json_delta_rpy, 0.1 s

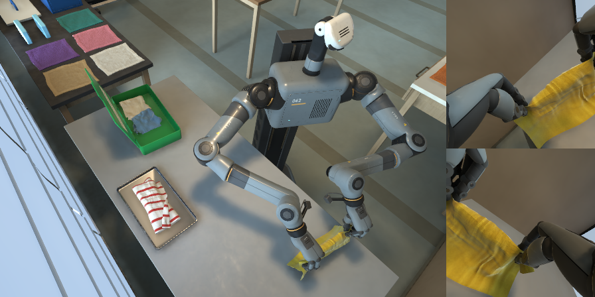R 653 -131 104, 21 9 -97, 89 40 23, 0, tips 15 41 124, 24 50 125, 6 52 126, -13 48 121. L 583 35 123, 2 0 -100, -93 -37 -2, 0, tips 16 -38 124, 24 -51 125, 6 -52 125, -13 -47 121. Base. Camera 874 -502 1106, -59 12 -80, 17 99 3

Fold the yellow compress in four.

{"right": {"position": {"x": 0.6, "y": -0.5, "z": 7.5}, "rotation": {"roll": -0.9, "pitch": 2.0, "yaw": -0.2}}, "left": {"position": {"x": -0.2, "y": 0.1, "z": 4.5}, "rotation": {"roll": 0.1, "pitch": -0.4, "yaw": -0.2}}}
